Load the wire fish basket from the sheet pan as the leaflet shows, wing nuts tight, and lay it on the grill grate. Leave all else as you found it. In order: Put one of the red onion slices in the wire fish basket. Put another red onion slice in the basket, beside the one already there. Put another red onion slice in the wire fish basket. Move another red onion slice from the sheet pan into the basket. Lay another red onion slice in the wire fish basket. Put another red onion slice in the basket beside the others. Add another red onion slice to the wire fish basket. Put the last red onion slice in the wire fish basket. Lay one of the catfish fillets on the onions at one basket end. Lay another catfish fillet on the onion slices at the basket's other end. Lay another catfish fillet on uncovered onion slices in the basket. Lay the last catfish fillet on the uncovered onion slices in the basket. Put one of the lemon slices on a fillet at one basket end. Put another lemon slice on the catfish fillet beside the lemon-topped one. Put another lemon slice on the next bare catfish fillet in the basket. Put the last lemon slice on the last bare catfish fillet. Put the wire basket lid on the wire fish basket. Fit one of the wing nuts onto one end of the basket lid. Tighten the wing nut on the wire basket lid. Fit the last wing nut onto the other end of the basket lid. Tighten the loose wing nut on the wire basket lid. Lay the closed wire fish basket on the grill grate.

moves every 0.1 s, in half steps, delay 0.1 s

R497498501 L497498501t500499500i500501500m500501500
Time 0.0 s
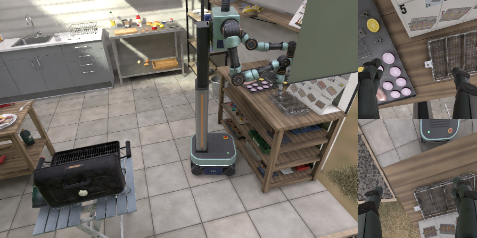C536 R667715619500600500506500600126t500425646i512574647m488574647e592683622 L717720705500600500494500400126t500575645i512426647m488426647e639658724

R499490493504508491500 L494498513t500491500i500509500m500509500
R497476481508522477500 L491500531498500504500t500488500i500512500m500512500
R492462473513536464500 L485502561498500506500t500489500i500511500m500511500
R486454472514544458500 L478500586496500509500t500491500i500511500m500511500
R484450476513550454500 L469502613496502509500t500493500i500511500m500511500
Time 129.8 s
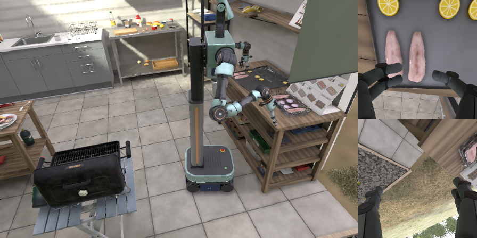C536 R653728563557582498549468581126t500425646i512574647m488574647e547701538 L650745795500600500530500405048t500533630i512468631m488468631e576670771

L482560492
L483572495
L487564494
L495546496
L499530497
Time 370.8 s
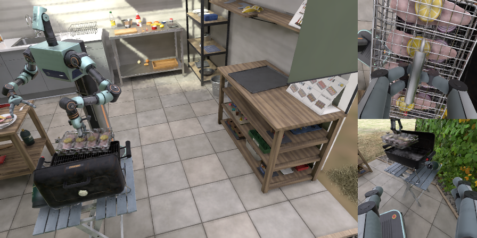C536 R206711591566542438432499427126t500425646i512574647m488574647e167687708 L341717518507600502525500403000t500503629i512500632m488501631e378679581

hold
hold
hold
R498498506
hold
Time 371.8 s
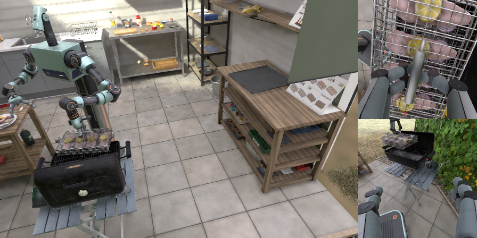C536 R206711591566542438431500427126t500425646i512574647m488574647e167686708 L341717518507600502525500403000t500503629i512500632m488501631e378679581

L492500468498488506500
L487508444497482507500
L485516435496480509500
L484532445497482507500
L489544465496488505500
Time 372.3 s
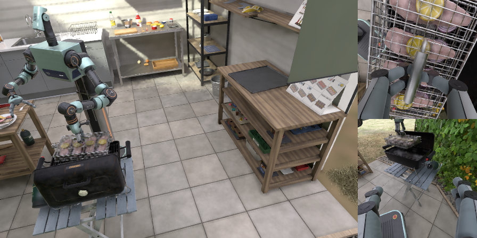C536 R206711591566542438431500427126t500425646i512574647m488574647e167686708 L339720507502600502535501406000t500503629i512500631m488501631e369684577

L496552485
L499552497t500489492
L500544504
L498532506
L498522504
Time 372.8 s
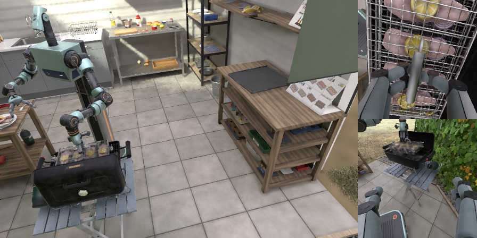C536 R206711592566542438431500427126t500425646i512574647m488574647e167686708 L338736502500600501540501408000t500503629i512500631m488501631e361690577

L498516504
L498512504
L498508504
L500502504
Lt500502501i500496500m500495500
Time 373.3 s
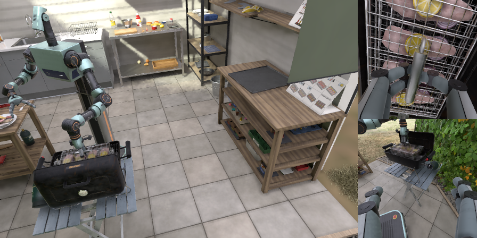C536 R206711591566542438431500427126t500425646i512574647m488574647e167686708 L338742502500600500540500408000t500503629i512500631m488501631e360692578

hold
hold
L498506504
Lt500506501i500494500m500494500
L501502503t500514501i500487500m500487500
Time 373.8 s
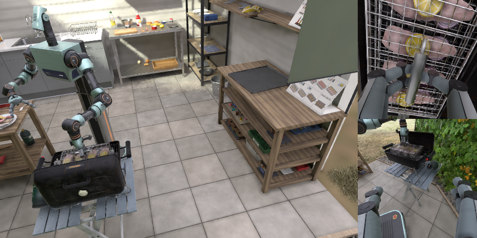C536 R206711592566542438431500427126t500425646i512574647m488574647e167686708 L338743502500600500540500408000t500504629i512497631m488497631e360693578

Lt500518502i500483500m500483500
Lt500517500i500485499m500485499
Li500488500m500488500
Lt500506499i500493500
hold
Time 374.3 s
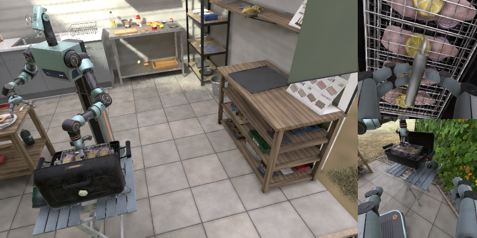C536 R206711592566542438431500427126t500425646i512574647m488574647e167686708 L338743502500600500540500408024t500522630i512480631m488480630e359693578

hold
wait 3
L501494503
L499480502
L501460503
L499442506
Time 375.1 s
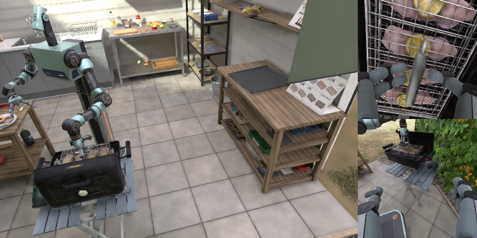C536 R206711592566542438431500427126t500425646i512574647m488574647e167686708 L338742502500600500540500408034t500526629i512475631m488475631e360692578

L497432518
L489432545
L484438574
L480440592
L479440593
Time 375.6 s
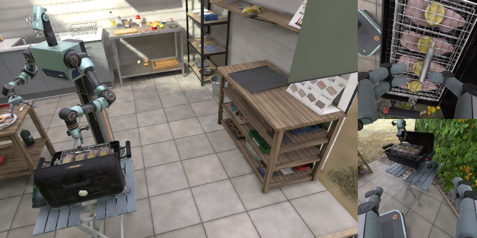C536 R206711592566542438431500427126t500425646i512574647m488574647e167686708 L336727510500600499540499408034t500526629i512475631m488475631e369687580

L479442589
L480448583
L484460567
L489472545
L494486524
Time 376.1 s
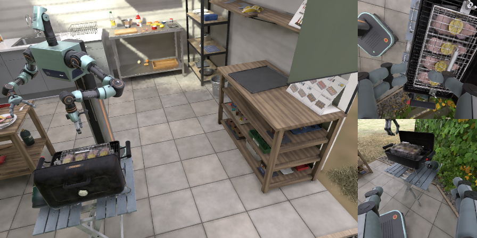C536 R206711592566542438431500427126t500425646i512574647m488574647e167686708 L331714531501600499540499408034t500526629i512475631m488475631e387670585

L499494508
hold
hold
hold
hold
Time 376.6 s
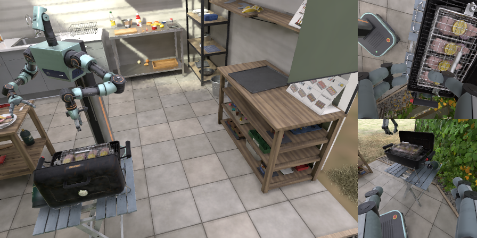C536 R206711592566542438431500427126t500425646i512574647m488574647e167686708 L330712534500600500540500408034t500526629i512475631m488475631e389665585

L504498502
hold
L504498502
hold
hold
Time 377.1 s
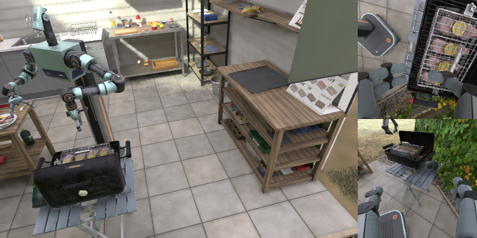C536 R206711592566542438431500427126t500425646i512574647m488574647e167686708 L331712534500600500540500408034t500526629i512475631m488475631e390664585

hold
hold
hold
hold
hold
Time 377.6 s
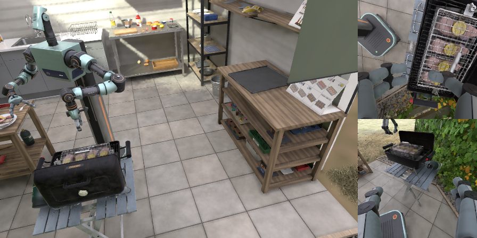C536 R206711592566542438431500427126t500425646i512574647m488574647e167686708 L331712534500600500540500408034t500526629i512475631m488475631e390663585

hold
hold
hold
hold
hold
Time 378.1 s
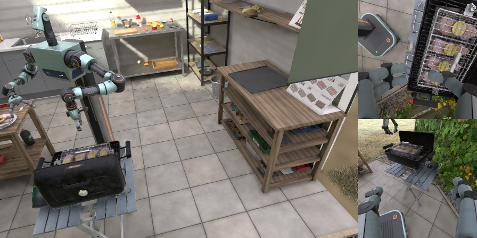C536 R206711592566542438431500427126t500425646i512574647m488574647e167686708 L331712534500600500540500408034t500526629i512475631m488475631e390663585

done
